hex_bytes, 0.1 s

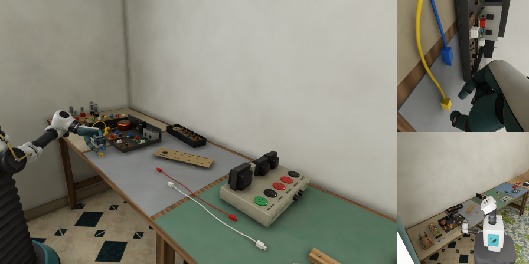R -464 488 986, 56 65 -51, 67 0 74, 10, tips 15 30 124, 16 66 124, 7 43 74, -10 40 66, -21 39 59. Base. Camera 522, 2 35 94, 100 -5 0

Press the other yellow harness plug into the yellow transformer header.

82B7FE83B7FB7E8808E968018137FB800800800800800800800800800800800800800800800
